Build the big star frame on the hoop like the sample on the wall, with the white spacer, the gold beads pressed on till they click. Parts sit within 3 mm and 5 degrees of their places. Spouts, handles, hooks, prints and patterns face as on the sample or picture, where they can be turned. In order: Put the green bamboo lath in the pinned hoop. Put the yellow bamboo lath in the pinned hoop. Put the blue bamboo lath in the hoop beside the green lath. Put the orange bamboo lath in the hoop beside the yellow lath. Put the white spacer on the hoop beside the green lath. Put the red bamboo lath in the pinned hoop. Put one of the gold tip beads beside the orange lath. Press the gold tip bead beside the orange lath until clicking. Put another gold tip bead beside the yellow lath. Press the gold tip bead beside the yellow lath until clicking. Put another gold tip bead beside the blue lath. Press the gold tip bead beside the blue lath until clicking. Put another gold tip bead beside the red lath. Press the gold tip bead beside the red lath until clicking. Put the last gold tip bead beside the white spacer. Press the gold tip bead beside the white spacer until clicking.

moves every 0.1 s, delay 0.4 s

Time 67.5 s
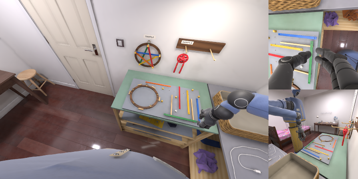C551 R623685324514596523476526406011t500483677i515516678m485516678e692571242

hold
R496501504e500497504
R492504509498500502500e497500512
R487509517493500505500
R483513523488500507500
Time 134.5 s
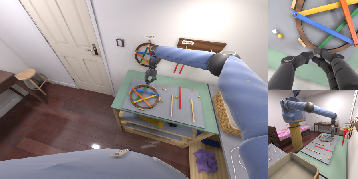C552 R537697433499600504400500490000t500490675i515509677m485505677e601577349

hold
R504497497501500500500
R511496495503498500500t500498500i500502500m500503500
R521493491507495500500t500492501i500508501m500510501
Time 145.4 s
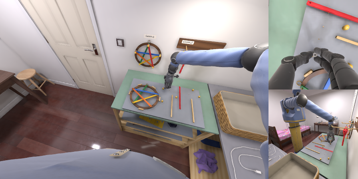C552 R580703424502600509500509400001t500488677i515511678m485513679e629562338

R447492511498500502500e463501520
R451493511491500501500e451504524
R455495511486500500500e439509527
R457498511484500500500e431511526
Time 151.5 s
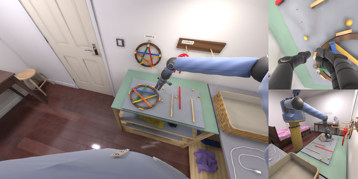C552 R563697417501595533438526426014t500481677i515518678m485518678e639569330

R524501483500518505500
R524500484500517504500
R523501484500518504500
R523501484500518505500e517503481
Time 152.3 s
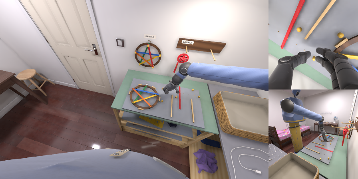C552 R584699404505595531406515471014t500481677i515518678m485518678e656575314

R519501488494512512500
R519500488493511513500
R519500488492511514500
R520500488492510514500
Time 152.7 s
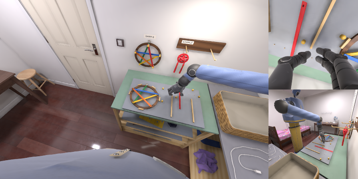C552 R594700398501596527400502494014t500481677i515518678m485518678e664576305

R523502487491508514500e512502479
R525504485491506515500e510502482
R522507486493505512500
R515510490496503507500
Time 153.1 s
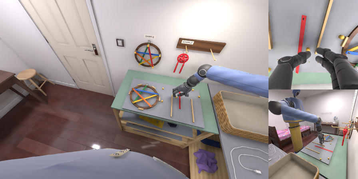C551 R603700393485597518402483512014t500481677i515518678m485518678e671578294

R506509495
hold
R498500499500500500500
hold
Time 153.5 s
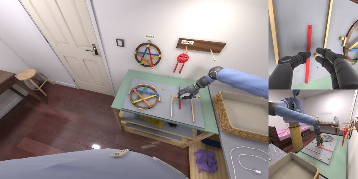C551 R612703387468594509409467524014t500481677i515518678m485518678e675579286

hold
hold
R498505500t500503500i500496500m500496500
R496512500t500508497i500494498m500494498
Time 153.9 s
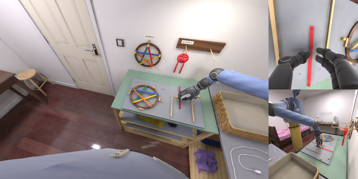C551 R613706386467594508409466524014t500481677i515518678m485518678e675581285

R496515499t500503500i500497500m500497500
R498513499t500509496i500493497m500493497
R500507499t500498501i500501501m500501501
R499501499i500501501m500501501
hold
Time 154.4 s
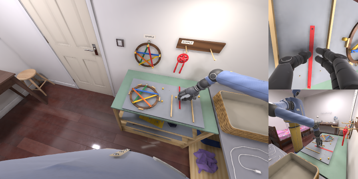C551 R613708387467594508409466524008t500484676i515515678m485515678e675583286

hold
R499491500
R499483500
R499479499
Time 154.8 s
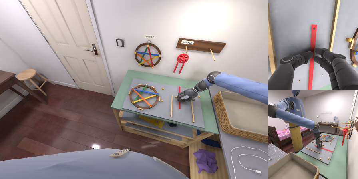C552 R612712386467594508409466524004t500487675i515513677m485513678e674585286

R499481499
R499487500
hold
hold
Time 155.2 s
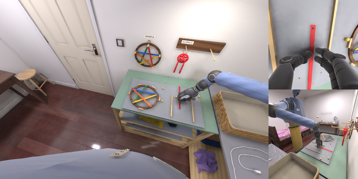C552 R612709386467594509409466524006t500485676i515514678m485514678e674583285

hold
R498503498
R498507498
R498512499500500499500
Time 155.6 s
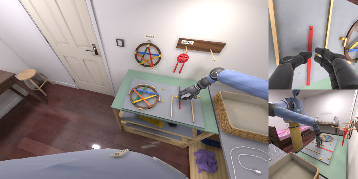C551 R613704387467594509409466524006t500485676i515514678m485514678e676581285

R498515499e495506507
R498514499500500499500
R499508500
R499503499
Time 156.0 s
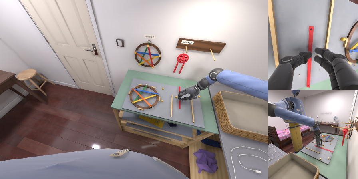C551 R612706386467594508409466524006t500485676i515514678m485514678e675582285

hold
hold
R499499499
hold
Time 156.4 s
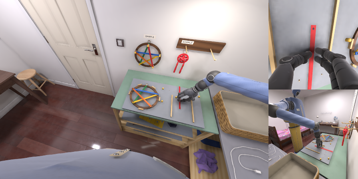C552 R612712386468594508409467524006t500485676i515514678m485514678e674584287

hold
hold
Rt500499501
hold
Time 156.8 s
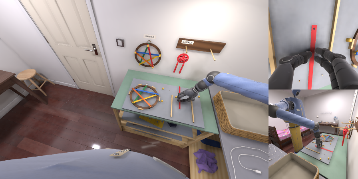C551 R612712386468594508409467524006t500485676i515514678m485514678e674584287

hold
hold
hold
Rt500498501
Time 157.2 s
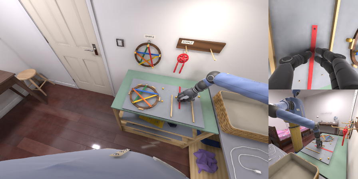C551 R612712386468594508409467524006t500485676i515514678m485514678e674584287

hold
hold
hold
hold
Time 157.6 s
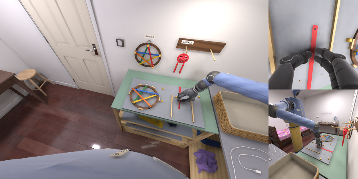C551 R612712386468594508409467524006t500485676i515514678m485514678e674584287

R499491500
R499484500
R499480499
R499481499t500501499
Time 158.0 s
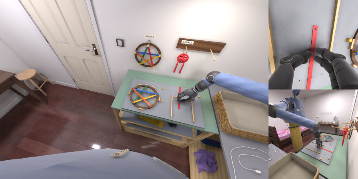C551 R612712386468594508409467524006t500485677i515514678m485514678e674584287

R499487500
hold
hold
R497501499499500497500t500499500i500501500
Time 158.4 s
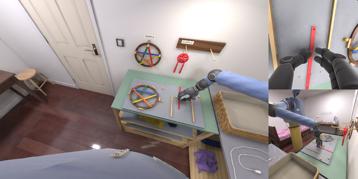C552 R612707386468594508409467524008t500484677i515514678m485514678e675582285

R495504498498501493500
R494506499496502488500
R494507499495502484500
R493507499495502482500
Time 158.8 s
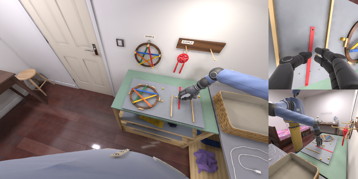C551 R612705386468594508409467524007t500485676i515514678m485514678e675581285

R494508499496503483500e477498534
R496510499497502489500
R498510499
R500507498499500498500
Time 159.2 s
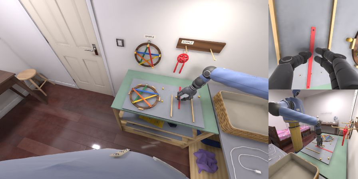C551 R611708386483598504405483527008t500484676i515515678m485514678e670581294

hold
hold
hold
hold
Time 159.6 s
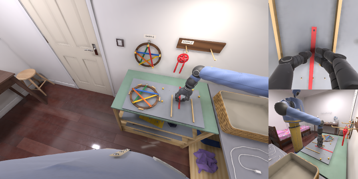C552 R610713385499600500405499530008t500484676i515515678m485514678e664581303

hold
Rt500505500i500495500m500494500
R499499499
Rt500505500i500495500m500494500
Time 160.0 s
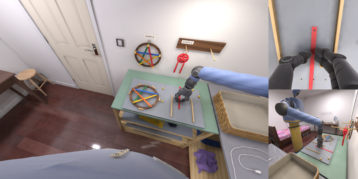C552 R610713385500600499405500530008t500484676i515515678m485514678e663581304

Rt500501500i500499500m500498499
Rt500504498i500497498m500495497
Rt500506497i500495498m500494497
Rm500494498
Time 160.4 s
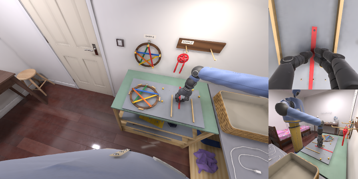C552 R610713385500600499405500530002t500487677i515511678m485511679e663581304

R499500499t500505499i500496499m500495499
Rm500495499
Rt500506498i500496498m500494498
Rt500507497i500495498
Rm500493497
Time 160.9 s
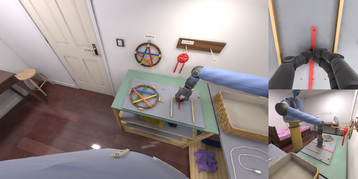C551 R610713386500600500405500530000t500490676i515508677m485508678e663581304

Rt500508496i500494497m500492497
hold
R499497499t500509495i500493497m500491496
R499489499
R496480500t500511495i500492497m500490496
R490473500500499500500
R477474499500497500500t500513494i500491496m500489495
R460480500500495500500e488493517
R449486502500494500500t500514493i500490495m500488494
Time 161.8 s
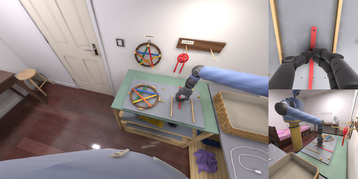C552 R610710385500600500405500530000t500490676i515508677m485507678e664580303

R444490502500492500500
R443492501499491500500t500516492i500489495m500487494
R443492501500491500500e472499529
R443492501500491501500t500517491i500487494m500486493e469485533
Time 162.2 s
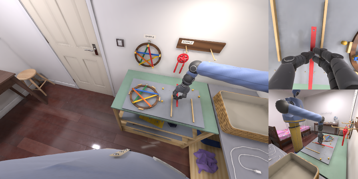C551 R598701386500600500403500525000t500490676i515507677m485507678e662576307

R443492501500491501500e467485533
R443492502500492500500t500519490i500486493m500485492e464495531
R443494501500491500500e465502527
R444495501500492500500t500520489i500485493m500484492e463504526
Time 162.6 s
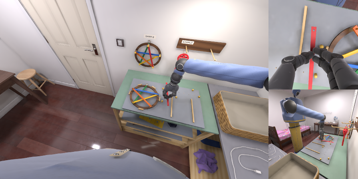C552 R574698386500600500401500512000t500490676i515507677m485507678e651576318

R446498501500494500500e459495528
R457502501500496500500t500521488i500484492m500483491e464488524
R474507501e477496514
R489508499t500523487i500483491m500481490
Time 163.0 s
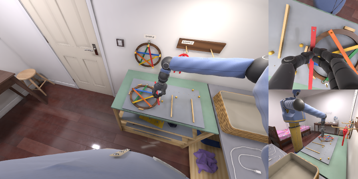C552 R550696387500600500400500499000t500490676i515507677m485507678e637572332

hold
hold
R499498500t500525486i500481491m500480490
hold
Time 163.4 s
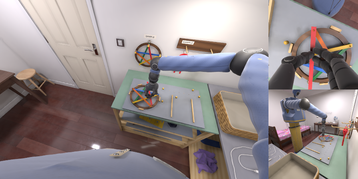C552 R535698388500600499400500494000t500490676i515507677m485507678e623569341

Rt500526485i500480490m500479489
hold
R498501499t500527484i500479489m500478488
R498503499
